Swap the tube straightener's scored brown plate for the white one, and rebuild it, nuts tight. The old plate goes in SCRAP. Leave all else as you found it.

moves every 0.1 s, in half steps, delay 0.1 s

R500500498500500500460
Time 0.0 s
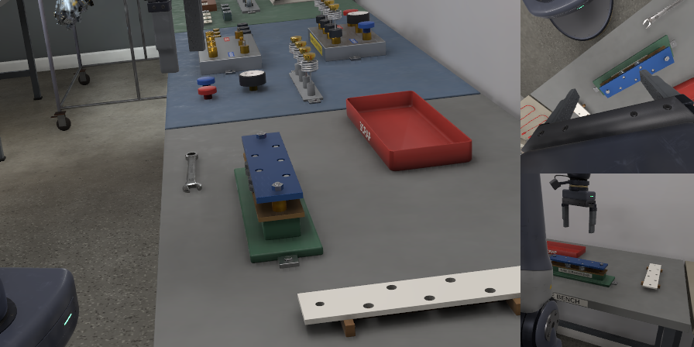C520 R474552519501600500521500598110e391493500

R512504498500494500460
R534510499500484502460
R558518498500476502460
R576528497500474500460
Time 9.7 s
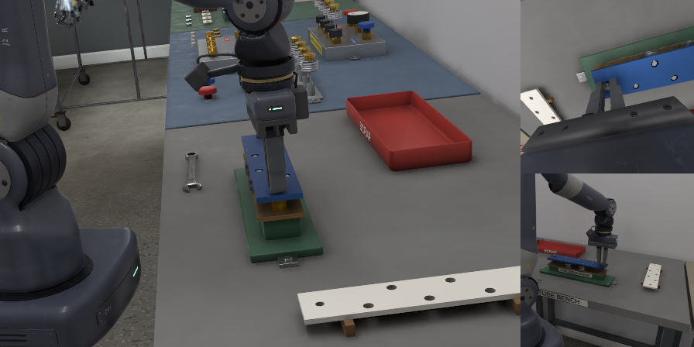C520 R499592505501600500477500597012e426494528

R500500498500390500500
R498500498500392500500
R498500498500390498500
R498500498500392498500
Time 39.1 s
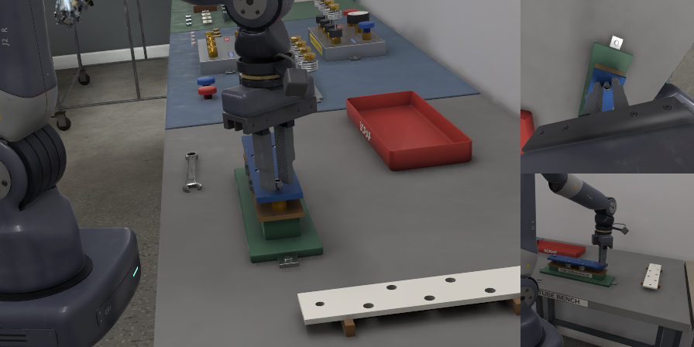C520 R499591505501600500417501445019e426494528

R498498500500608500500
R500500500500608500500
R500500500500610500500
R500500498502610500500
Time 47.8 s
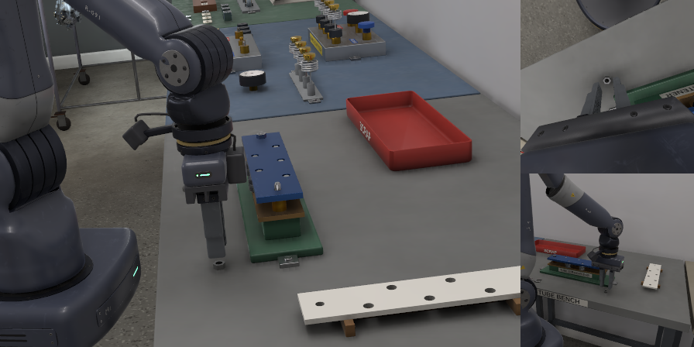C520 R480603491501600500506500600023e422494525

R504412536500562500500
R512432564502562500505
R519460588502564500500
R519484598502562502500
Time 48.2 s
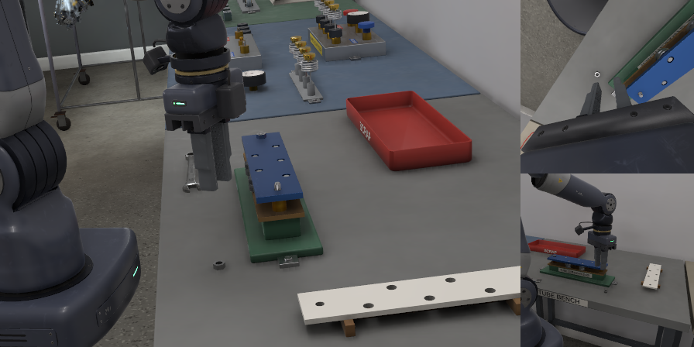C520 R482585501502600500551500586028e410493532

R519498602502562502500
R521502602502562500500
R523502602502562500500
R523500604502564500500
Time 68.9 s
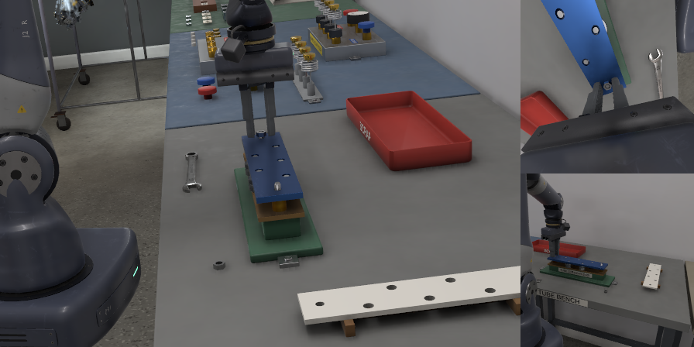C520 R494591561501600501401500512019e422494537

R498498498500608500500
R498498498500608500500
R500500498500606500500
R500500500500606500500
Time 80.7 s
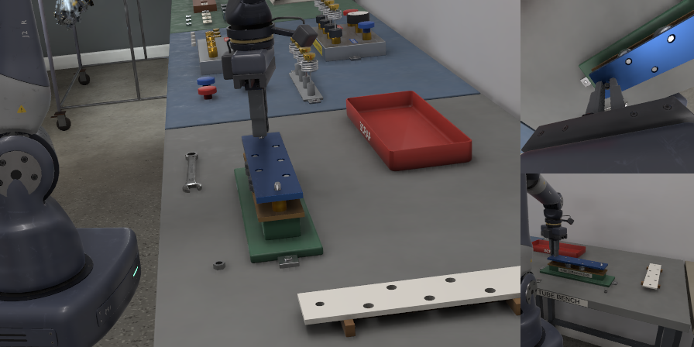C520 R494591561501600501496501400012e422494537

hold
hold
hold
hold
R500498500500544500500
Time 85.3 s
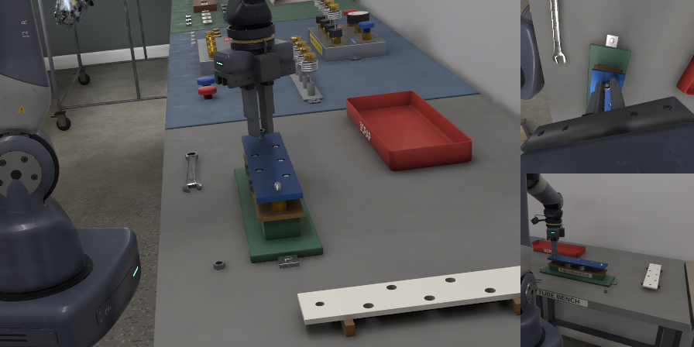C520 R494591561501600501580499560012e422494537

R500498498500394498500
R500498498500394498500
R500498498500392500500
R500498498500392500500
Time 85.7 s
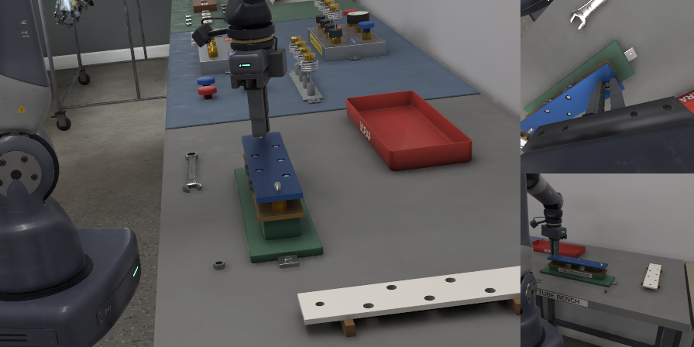C520 R494591561501600501512499599012e422494537

R500498498500392498500
R500498498500394498500
R500498498500392498500
R500498498500390500500
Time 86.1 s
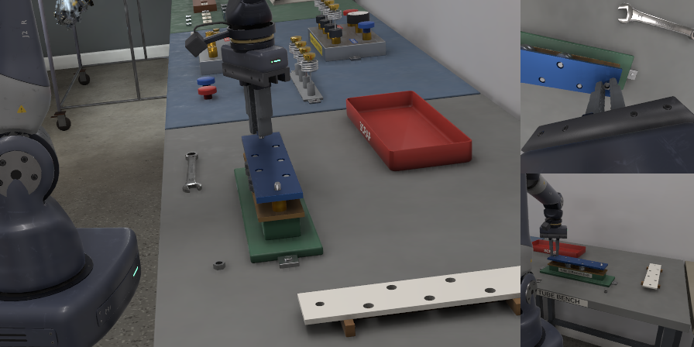C520 R494591561501600501436500577012e422494537

R500498498500392498500
R500498498500394498500
R500498498498394498500
R500498498498392498500
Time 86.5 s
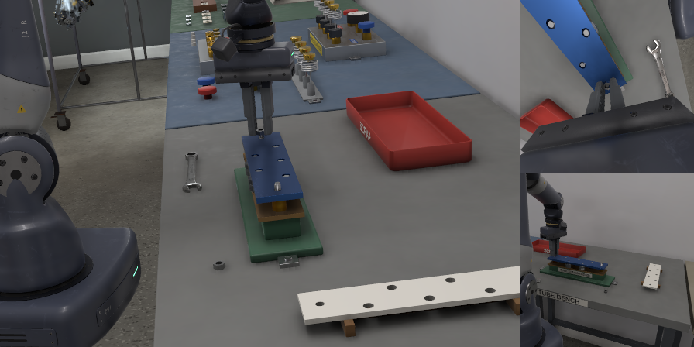C520 R494591561501600501400500508012e422494537

R500498498500392498500
R500498498500392500500
R500498498500392500500
R500498498500394498500
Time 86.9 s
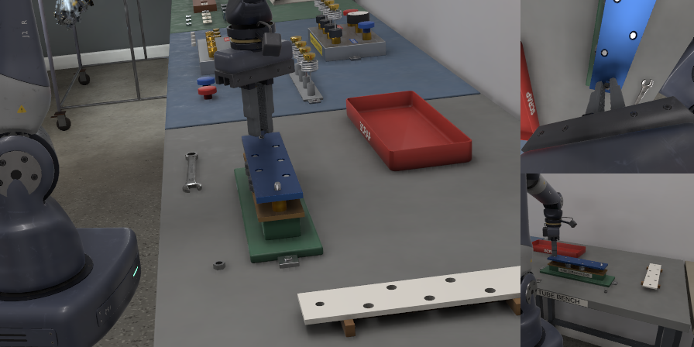C520 R494591561500600500426501433012e422494537

R500498498500392498500
R500498498500390498500
R500498498500398500510
R500498498500436500507
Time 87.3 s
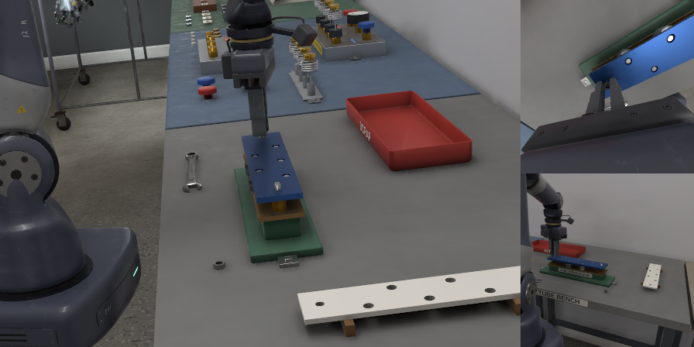C520 R494591561501600500496500400012e422494537

hold
hold
hold
hold
R500500498500538500500
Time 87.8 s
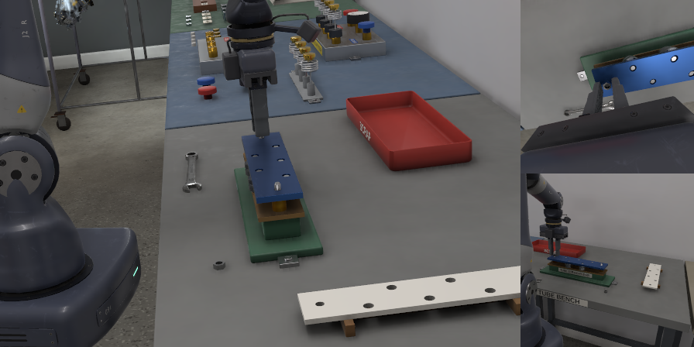C520 R494590561501600500514500401019e422494537

R500500498500578500500
R500500500500592500500
R498500500500592500500
R498500500500594500500
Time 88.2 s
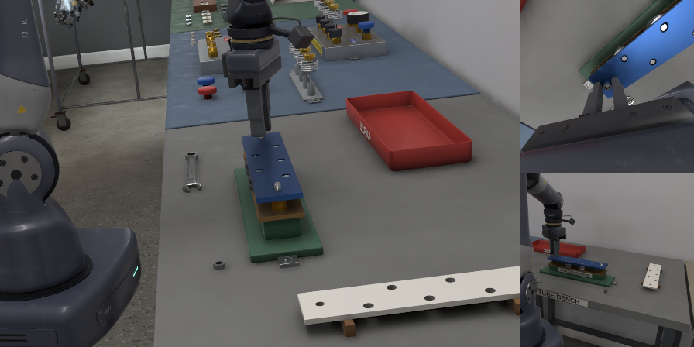C520 R494591561501600500461501408019e422494537

R500498498500586500500
R500498498500554500500
hold
hold
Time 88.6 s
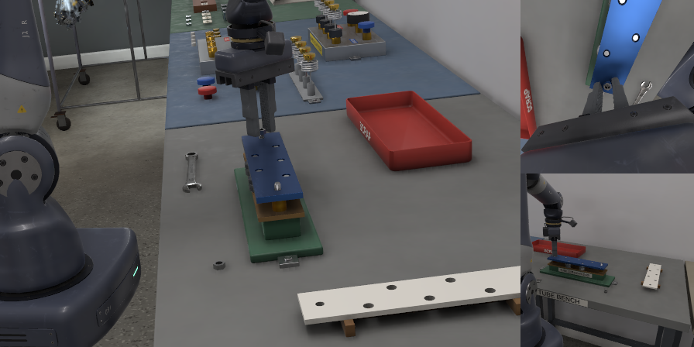C520 R494591561501600500422501438019e422494537

R498500498502500500481
hold
R500498498500500500500
hold
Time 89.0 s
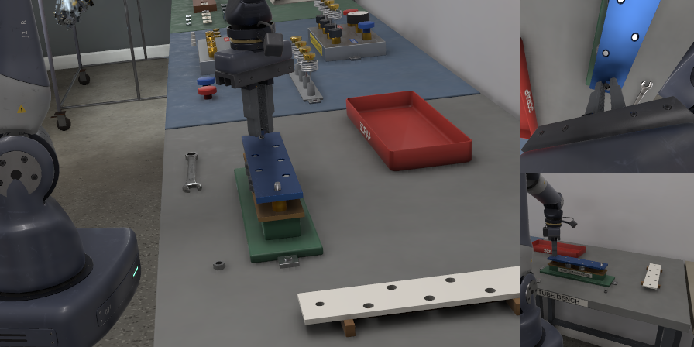C520 R494591561501600501421501438013e422494537

hold
hold
R500500500500468500500
R500498500500436500500
R498498498500422500500
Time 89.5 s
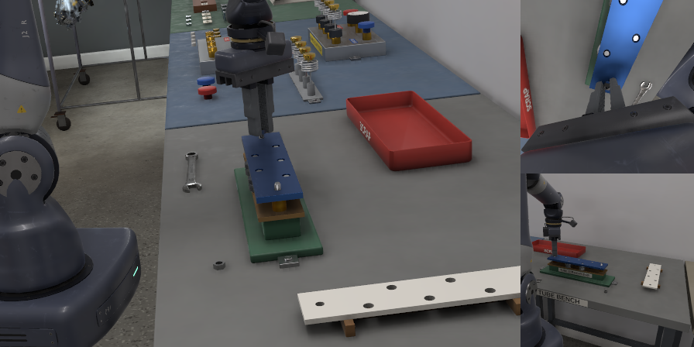C520 R494591561501600501427501431012e422494537

R498496498500422498500
R500498498500422498500
R500498500500428500500
R500498500500456500500
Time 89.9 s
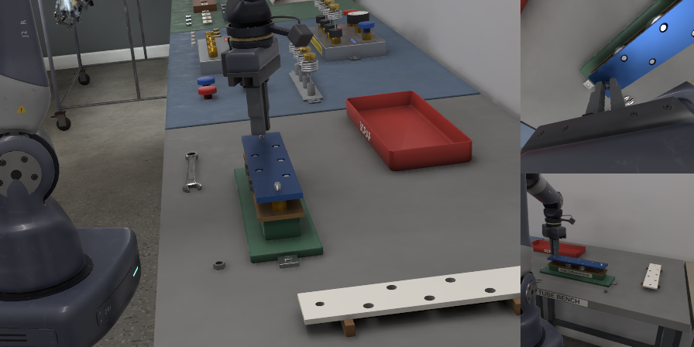C520 R494590561501600500478501403012e421493537

hold
R498500498500498500500
hold
R498496498500504500500
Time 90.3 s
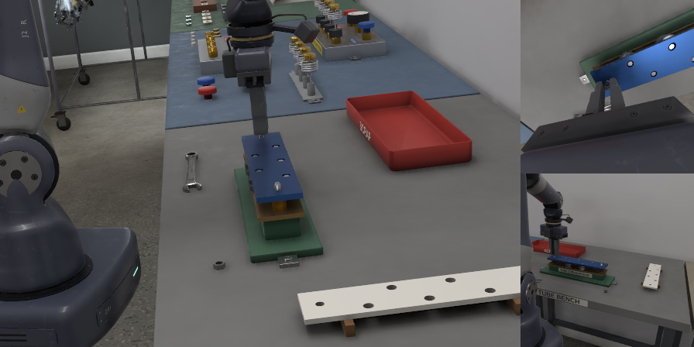C520 R494590561501600500497500400012e422493537

R500484498502520500500
R500474504502542498500
R504478534500562500500
R512490568500574500500
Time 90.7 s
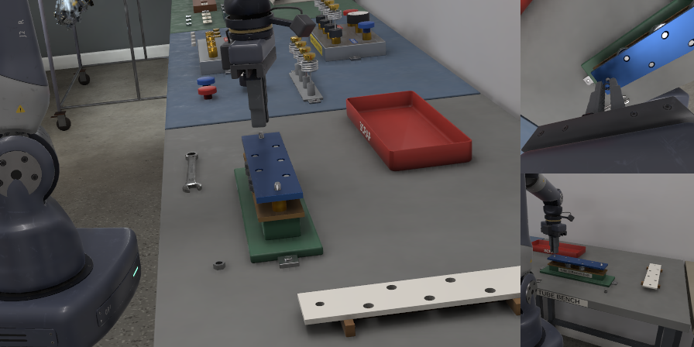C520 R494587562502600501475501403012e420493537

R519510592500578502500
R519528596502580502500
R517552588502582500500
R515572572502582500500
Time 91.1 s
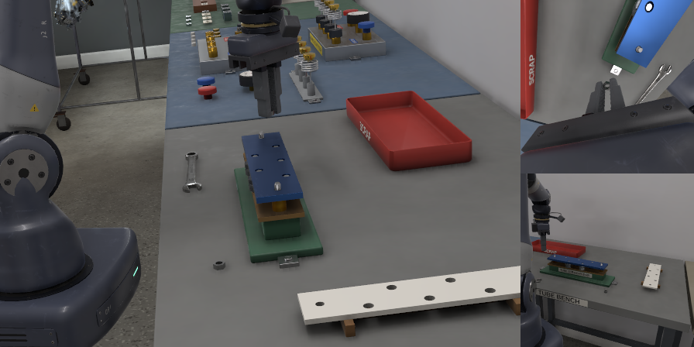C520 R498590582501600500426501433012e429495543

R508582542502580500500
R504580516502576500500
R500558502502554498500
R500534498500528500500
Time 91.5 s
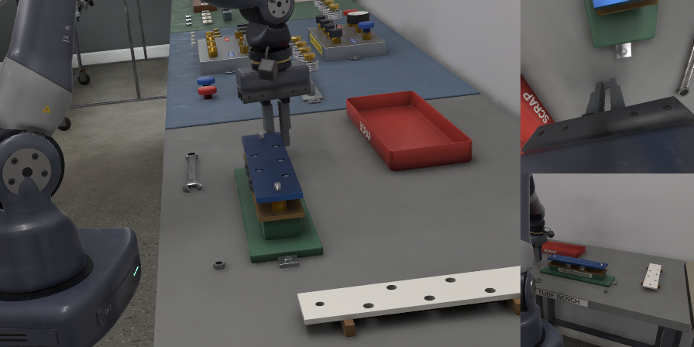C520 R500607590501600501401501483012e439500552

R500514498500512500500
R500504498
hold
hold
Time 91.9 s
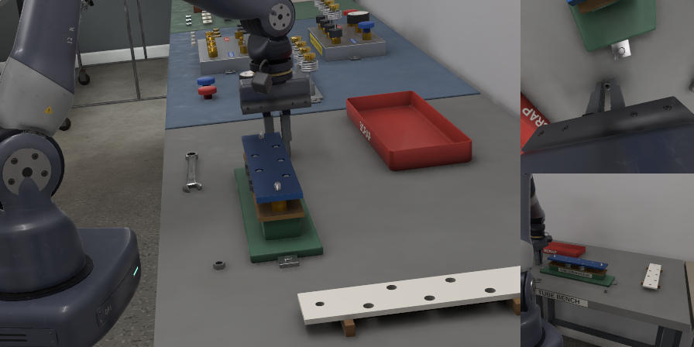C520 R500610590501600501400501492012e441501553

R498498498500500500511
hold
hold
hold
hold
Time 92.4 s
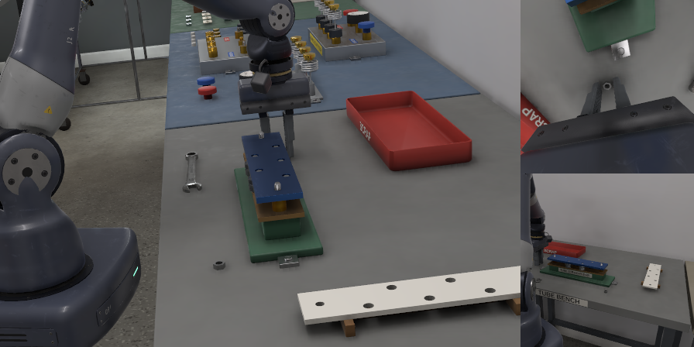C520 R500610590501600501400501492023e441501553

hold
R500468498
R498434496
R496408490
R496400478
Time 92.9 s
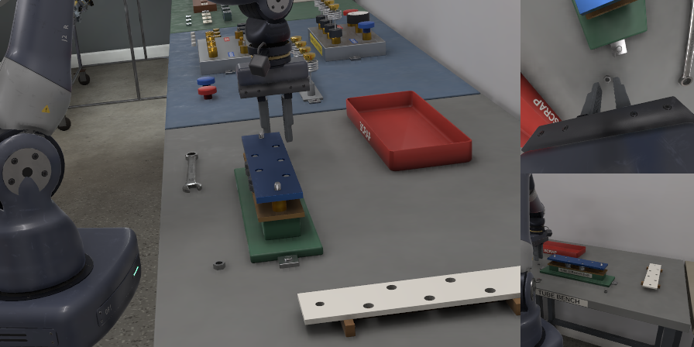C520 R500601590501600501400501492023e438499551

R496416448
R493442416500500500540
R491470394500500500540
R493492388500500500540
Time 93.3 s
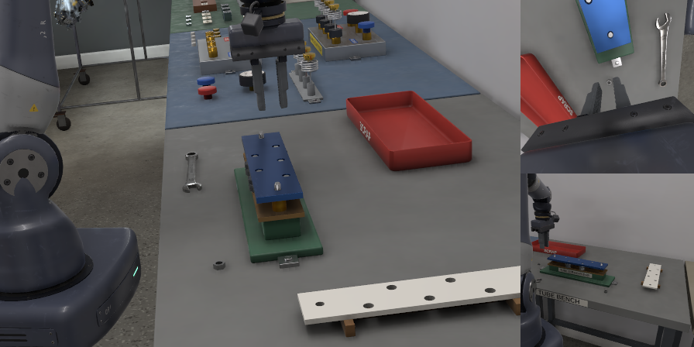C520 R499585577501600501400501492028e428495543

R493502384498500500540
R495502386498498500535
R495502386
R493506388
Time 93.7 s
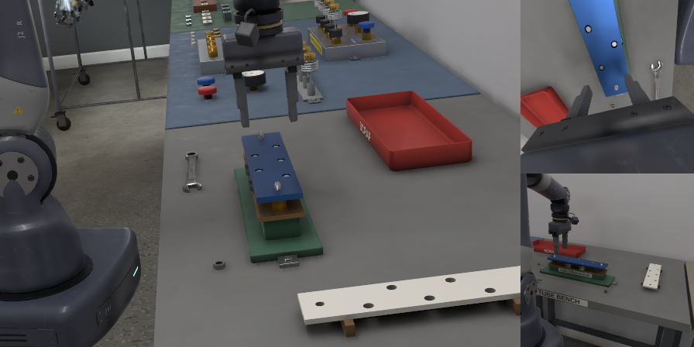C520 R498585552501600501400501491064e421493536

R493518404
R497528426
R500538458
R500538484
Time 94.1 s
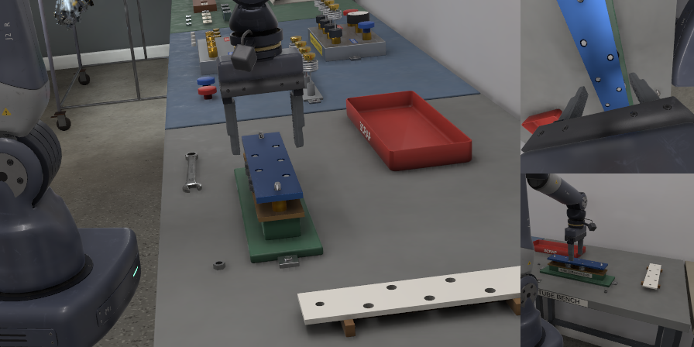C520 R497590534501600501400501491076e419493533

R500524498
hold
hold
hold
R498500500500500500460
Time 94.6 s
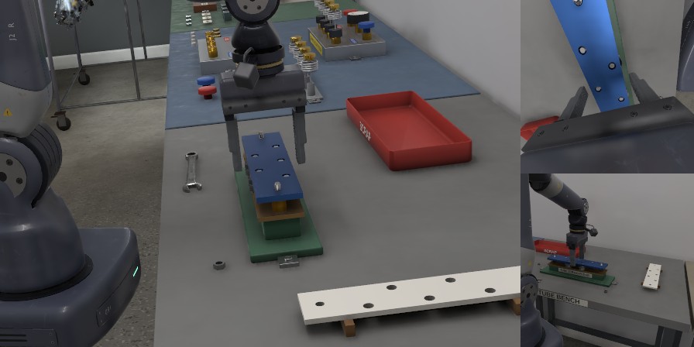C520 R497594533501600500400501491076e422493533

R498500500500500500460
R500500498500500500460
R500498498500500498460
R500500498500500498460
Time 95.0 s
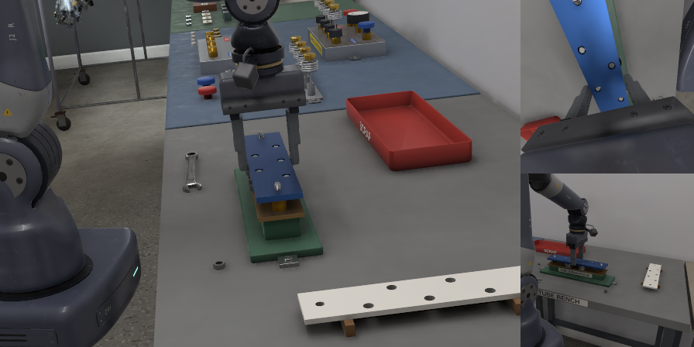C520 R497594533501600500400501491058e422493533

R500500500500502500490
R500500500500500500490
R500500500500500500490
hold
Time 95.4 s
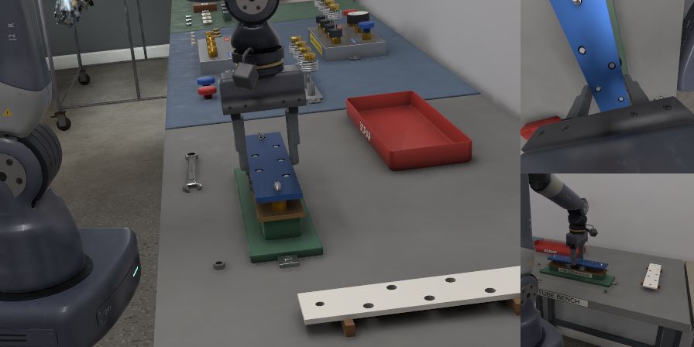C520 R497594533502600500400502491058e422493533

hold
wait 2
R498488500
R498474500
R498462500
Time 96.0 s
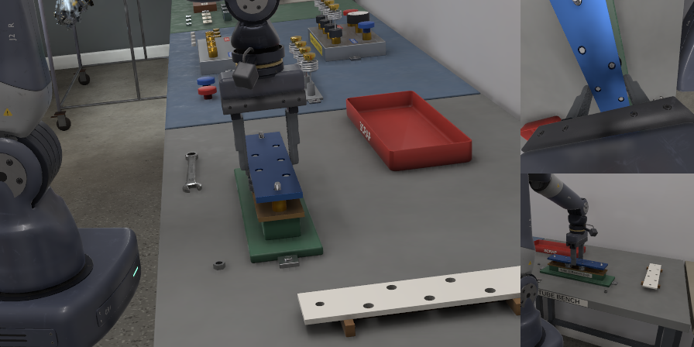C520 R497593533501600500400501491058e422493533

R502454500
R522456504
R548466510
R574486517
